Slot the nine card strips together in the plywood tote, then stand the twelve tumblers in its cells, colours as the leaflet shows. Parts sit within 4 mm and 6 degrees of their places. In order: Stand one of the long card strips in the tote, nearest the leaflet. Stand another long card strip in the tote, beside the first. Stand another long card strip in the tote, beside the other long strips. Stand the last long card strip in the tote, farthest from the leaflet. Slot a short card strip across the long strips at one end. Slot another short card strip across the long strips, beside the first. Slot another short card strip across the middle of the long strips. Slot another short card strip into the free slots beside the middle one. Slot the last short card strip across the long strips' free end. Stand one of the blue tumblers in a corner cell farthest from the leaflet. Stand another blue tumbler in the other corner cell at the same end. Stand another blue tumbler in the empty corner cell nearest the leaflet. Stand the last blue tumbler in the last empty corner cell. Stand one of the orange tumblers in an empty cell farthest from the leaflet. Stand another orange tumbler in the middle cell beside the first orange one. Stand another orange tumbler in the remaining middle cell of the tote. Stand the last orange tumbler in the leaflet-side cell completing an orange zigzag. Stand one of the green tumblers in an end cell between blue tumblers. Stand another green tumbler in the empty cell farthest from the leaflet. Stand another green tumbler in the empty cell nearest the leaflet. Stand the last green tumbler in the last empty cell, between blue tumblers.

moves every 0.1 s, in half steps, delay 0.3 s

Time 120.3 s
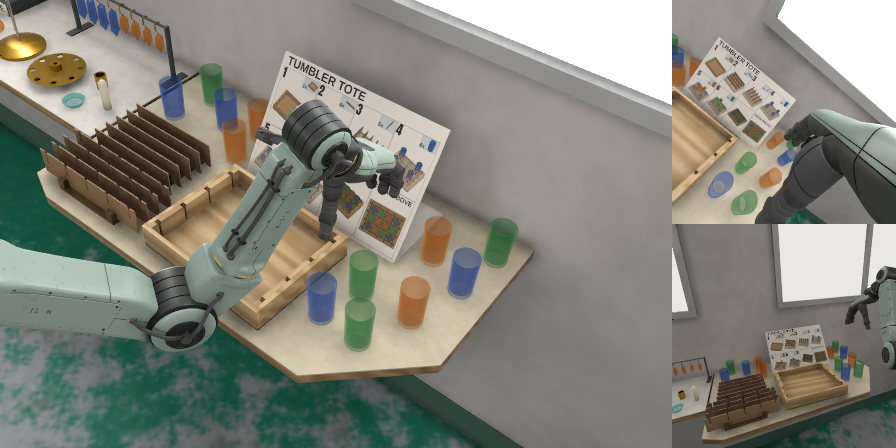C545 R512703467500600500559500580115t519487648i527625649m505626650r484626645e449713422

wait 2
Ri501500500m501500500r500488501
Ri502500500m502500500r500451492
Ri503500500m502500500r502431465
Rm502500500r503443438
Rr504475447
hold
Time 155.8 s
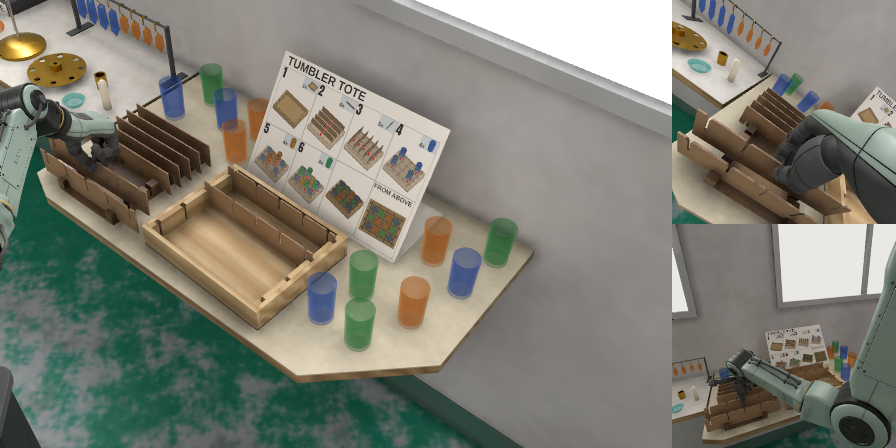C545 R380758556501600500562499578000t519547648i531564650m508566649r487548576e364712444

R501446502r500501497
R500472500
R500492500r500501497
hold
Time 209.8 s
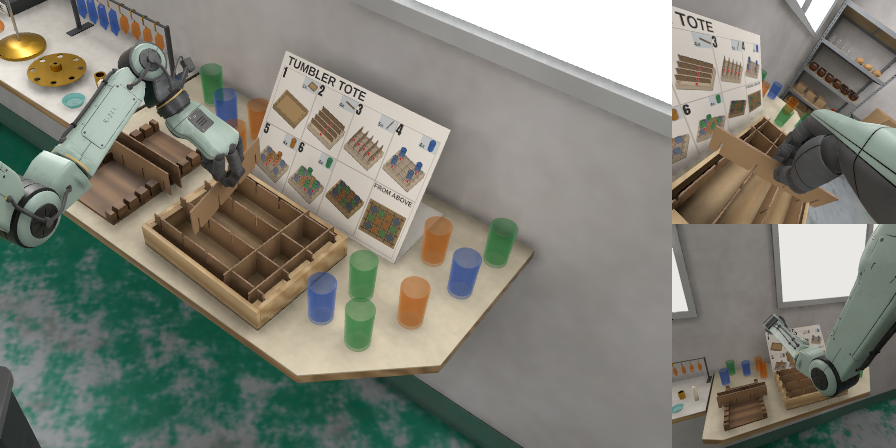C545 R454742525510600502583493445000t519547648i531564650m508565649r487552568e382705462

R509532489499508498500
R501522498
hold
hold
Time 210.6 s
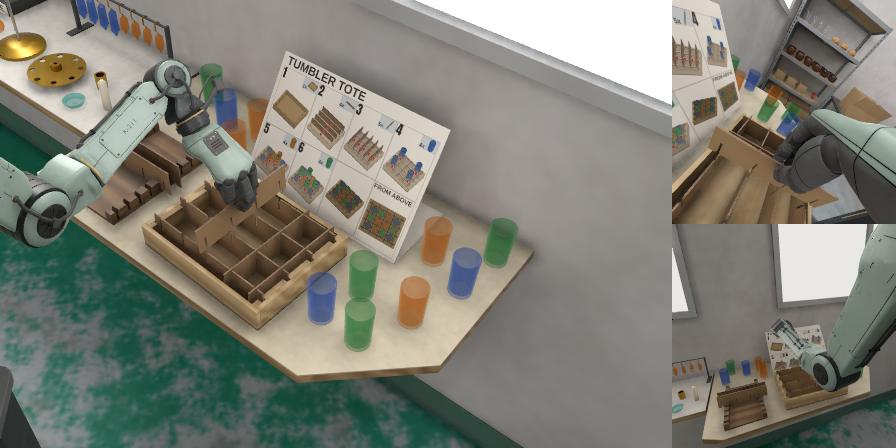C545 R461748517511599500571492430000t519547648i531564650m508565649r487552568e386704462

R500526500
R499524498
R498522499
R498522501
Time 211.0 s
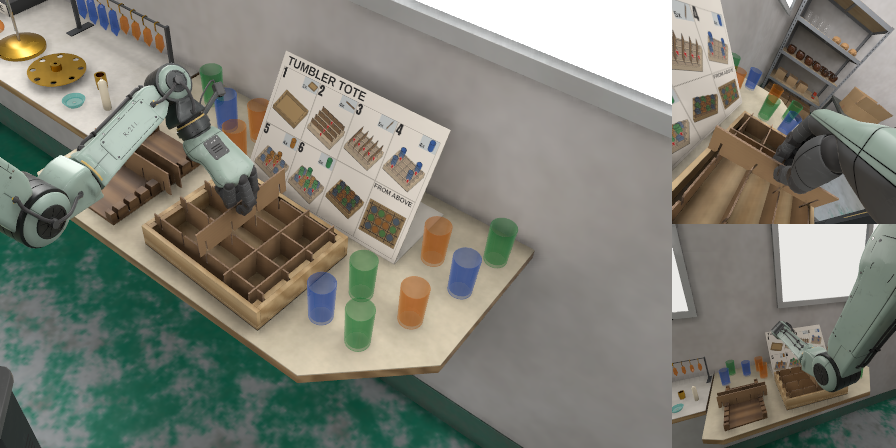C545 R461752517511599500571492430000t519547648i531564650m508565649r487552568e386704462

R498516499
R497508497498500501500
R500510500
R503514503497500503500
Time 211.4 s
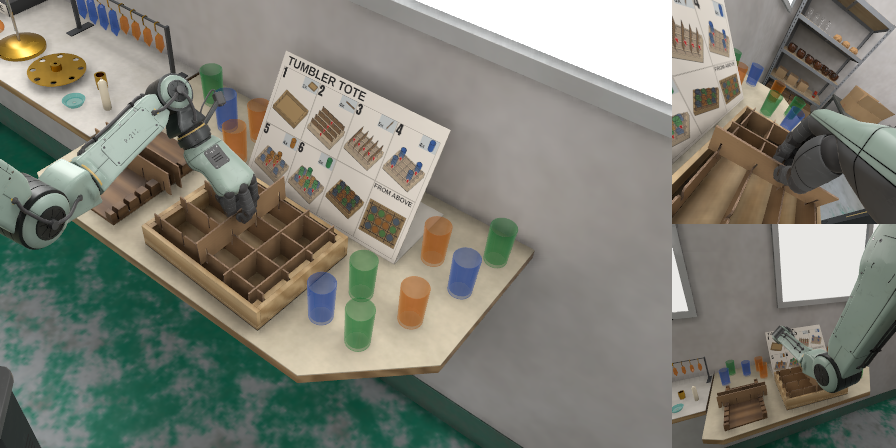C545 R461757517511599500571492430000t519547648i531564650m508565649r487552568e386705462

R503520503495500504500
R503526503497500503500
R503528503499500502500
R501528502
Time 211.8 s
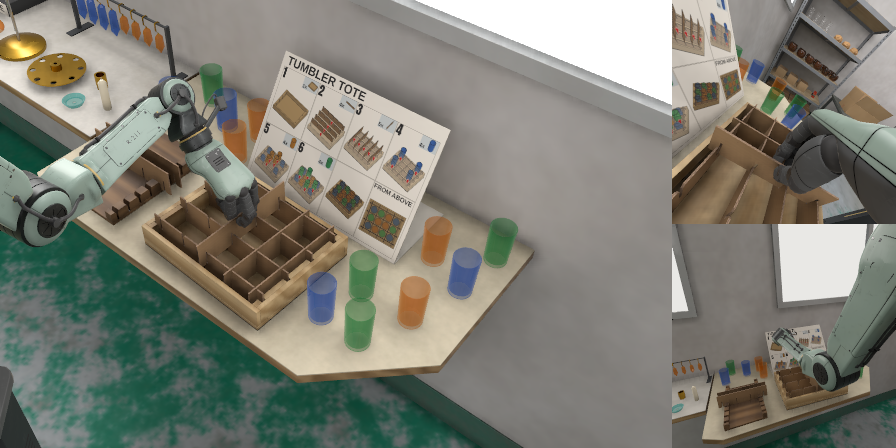C545 R461760517509600497571491430000t519547648i531564650m508565649r487552568e387704463

R500526500
R498520499
R500510500
R500504500
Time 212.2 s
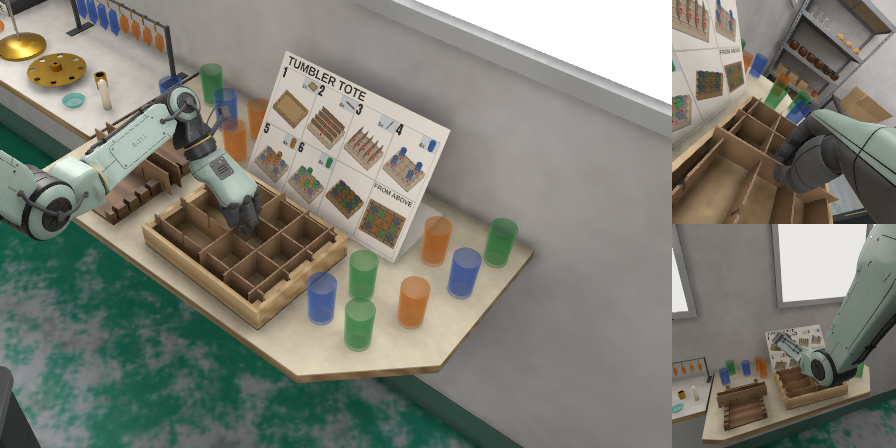C545 R461767517508600496571492430000t519547648i531564650m508565649r487552568e388703465

hold
hold
hold
Rt501506499i499496499m500498499
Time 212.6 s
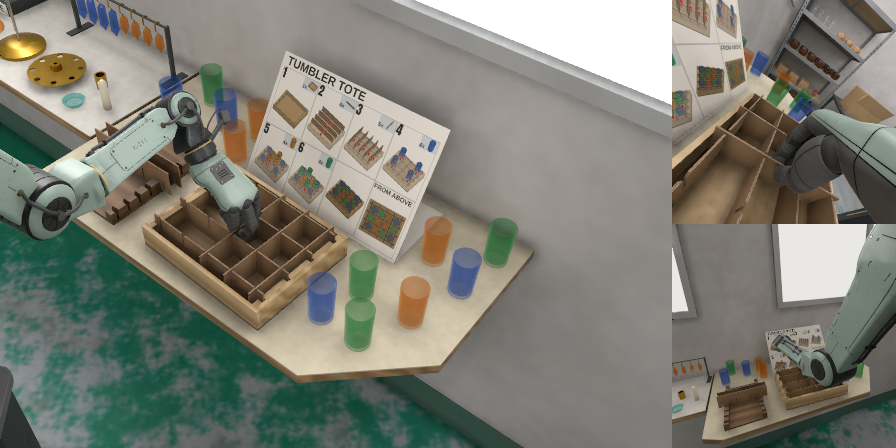C545 R461768518508600497571492430000t519547648i531564650m508565649r487552568e388703465

Rt500499500i500499500m500499500
Ri500501500m500501500
hold
Rt500500499i500502500m500502500
Rt500499500
Rt500495500i500505500m500505500r500500501
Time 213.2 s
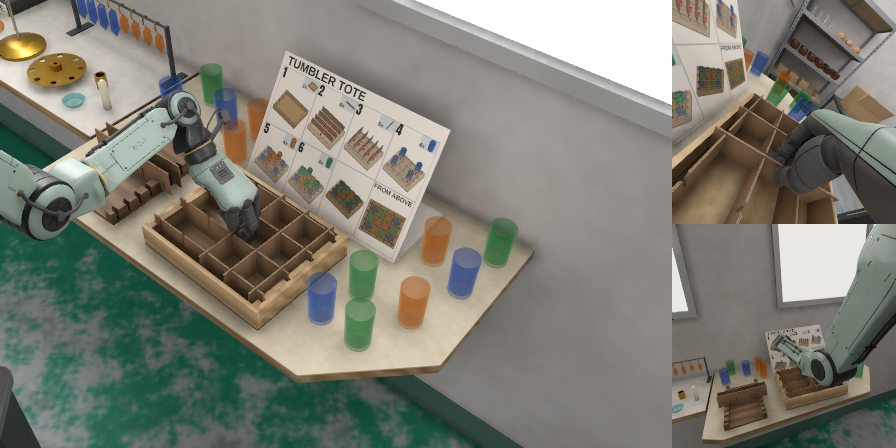C545 R461768518508600497571492430001t519545649i531564651m508566650r487552568e388703465

Rt500495500i500507499r500498505
Rt500497500i500505499r500497508
Rr500497508
R498482501500498500500r500499506
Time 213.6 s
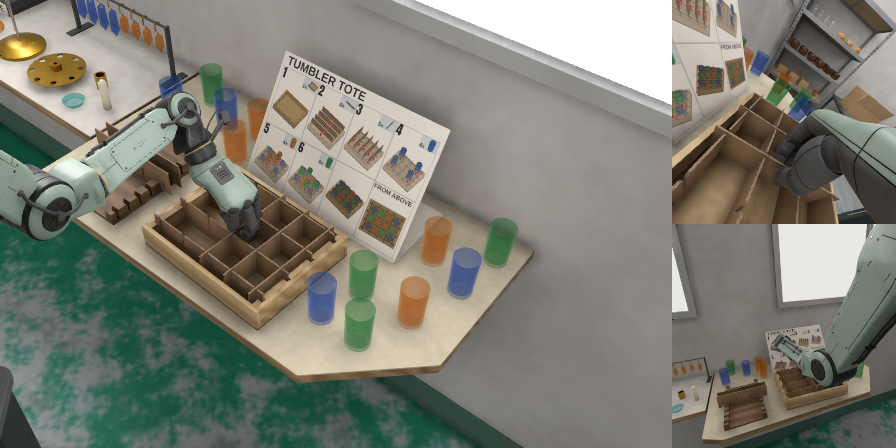C545 R461768517508600497571492430008t519542648i531568650m508570649r487552569e388703465

R495452504500496500500
R484438517500488500500r500500502
R467446532499476502500
R456462542499468502500
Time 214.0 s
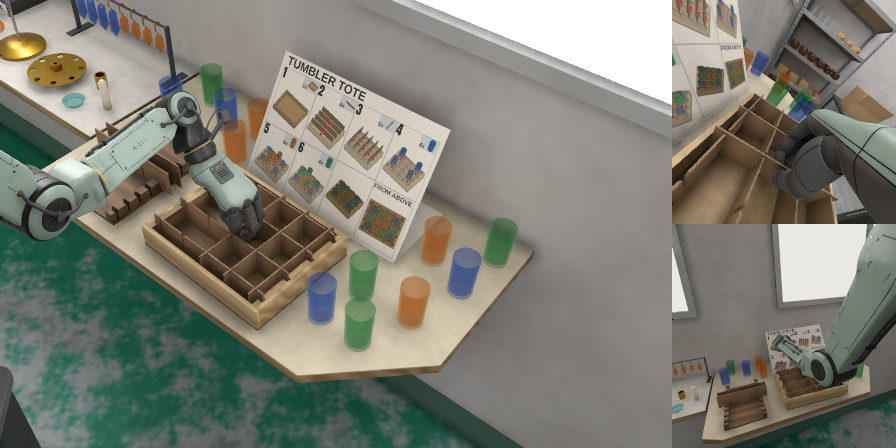C545 R461765518508600497572492431012t519540648i531572650m508572650r487548578e387703464

R453476547498466501500
R455488546498464501500
R455494546499464502500
R455498546501466504500
